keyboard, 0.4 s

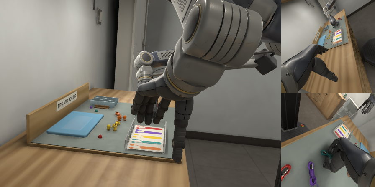R 58 304 1009, 0 100 -1, 22 -1 -98, 11, tips 17 29 106, 18 65 107, 7 44 74, -10 41 66, -22 40 58. L 55 168 456, -6 98 19, 30 20 -93, 96, tips 15 12 123, 21 -106 124, 4 -106 125, -13 -107 122, -28 -104 102. Base. Camera 313, 2 21 98, 100 -8 0

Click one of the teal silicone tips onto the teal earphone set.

R> r18 x1 little 1 -1 2
